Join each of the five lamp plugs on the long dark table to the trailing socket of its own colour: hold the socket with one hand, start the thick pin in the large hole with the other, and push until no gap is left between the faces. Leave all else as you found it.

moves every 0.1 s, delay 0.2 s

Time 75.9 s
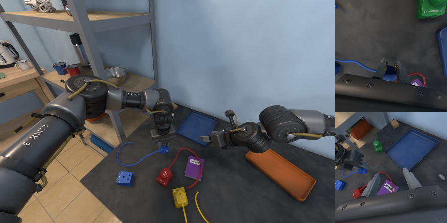C540 R542617348460570560589513544064e631553298 L494643353501600501595499530027e441550331

R466481497490499514500 L485439501500485495500e471454489
R466480497489499514500 L485449499499475492500e463467489
R466480498489499514500 L485459496498464488500e452483490
R466481498489498513500 L485469494496456484500e445498490
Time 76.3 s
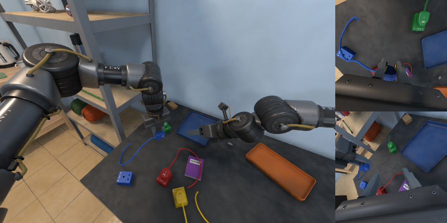C540 R528609348446567550583536542064e627550302 L489617354506600502589493545027e431530328

R465480498488498513500 L485474493494452482500
R466480497488498512500 L485481492491452480500
R467480497488498512500 L485487491488452479500
R467481497487498512500 L483495491486454479500
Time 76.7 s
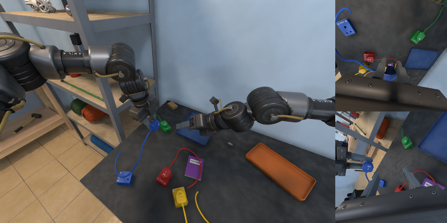C540 R515601347433563538574557535064e622549306 L483603352524597507548482586027e410526324

R467480497487498512500 L483501491485457480500
R467480497487498511500 L486503493486467483500e461523482
R470482498488498510500 L490502495490478488500
R477485498490498508500 L496501497494488494500
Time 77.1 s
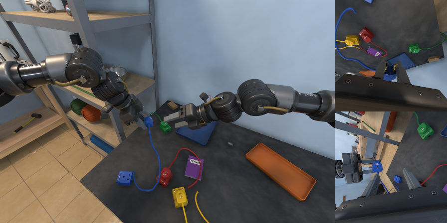C540 R501593346422556526562574525064e616550310 L477600348545588513482495598027e388537318

R485490499493498506500e491499505
R493494499496499503500e496499503
Re499500501
hold
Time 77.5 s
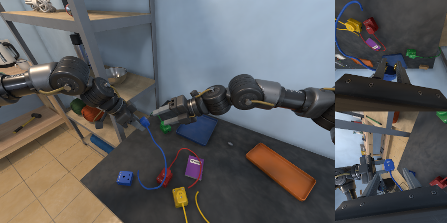C540 R491586345415550516552584515064e610550314 L474600347552584515462507592027e382541314

hold
hold
R500500500
hold
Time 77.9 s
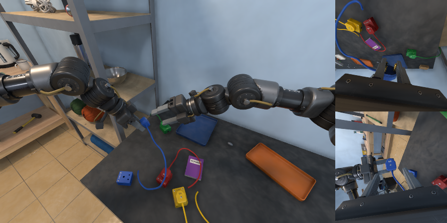C540 R491586345415550515552584514064e609551314 L474600347551585515462507592027e382541314

hold
L500500500500500499500
R499501500
R494503501
R488507502
